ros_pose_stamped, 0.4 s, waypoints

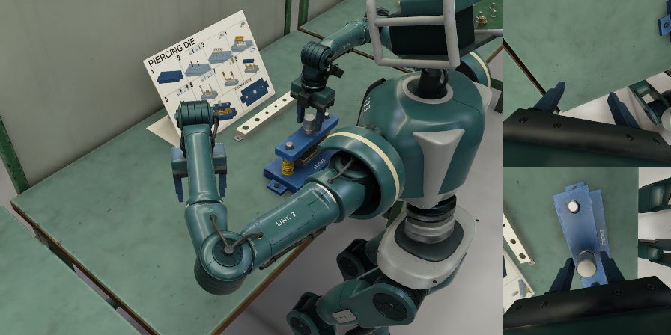R 338 -63 977, 0 0 -100, -100 1 0, 48. L 330 361 1036, 0 1 -100, -64 -76 -1, 80. Base. Camera -256 884 1834, 47 -56 -68, -76 -65 0
right_pose: {position: {x: 0.3380, y: -0.0630, z: 0.9770}, orientation: {x: -0.704, y: 0.711, z: -0.001, w: 0.001}}
right_gripper: {position: 0.0483}
left_pose: {position: {x: 0.3300, y: 0.3612, z: 1.0363}, orientation: {x: -0.939, y: 0.343, z: -0.001, w: 0.003}}
left_gripper: {position: 0.0799}
base: {forward: 0.0000, left: 0.0000, turn_left: 0.000}

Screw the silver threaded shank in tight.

right_pose: {position: {x: 0.3385, y: -0.0626, z: 0.9779}, orientation: {x: -0.954, y: 0.301, z: -0.001, w: 0.001}}
left_pose: {position: {x: 0.3300, y: 0.3610, z: 1.0362}, orientation: {x: -0.939, y: 0.343, z: -0.001, w: 0.003}}
base: {forward: -0.0002, left: -0.0001, turn_left: 0.000}
